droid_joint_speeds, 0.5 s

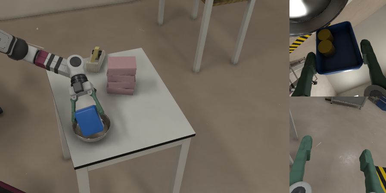R joints -12 30 93 -89 30 -69, 449 -267 135, 84 40 -37, 44 -90 2, 100. L joints 0 40 71 -71 56 68, 455 309 122, 61 -65 -45, 79 51 33, 90. Torso joints 728. Camera 962 -435 1071, -26 68 -69, 91 40 5

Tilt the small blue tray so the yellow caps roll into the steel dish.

[0.00, 0.00, 0.00, 0.00, 0.00, 0.00, 0.00, 0.03, -0.05, -0.19, 0.19, 0.04, 0.16, 0.18, 0.000]
